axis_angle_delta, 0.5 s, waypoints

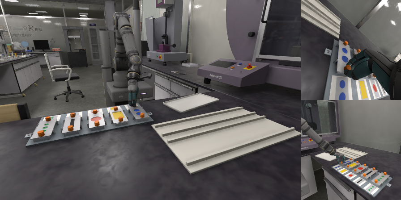R 479 -38 839, 11 -3 -99, 86 -50 11, 10, tips 12 28 103, 17 52 105, 3 49 104. Base. Camera 1146 -219 1112, -87 34 -35, 37 93 -1

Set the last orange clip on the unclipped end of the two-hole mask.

position: 0.0 0.0 0.0; gripper: 1.6; thumb: 0.0 -0.4 0.0; index: 0.0 0.3 0.0; middle: 0.0 0.3 0.0
base: 0.0 0.0 0.0
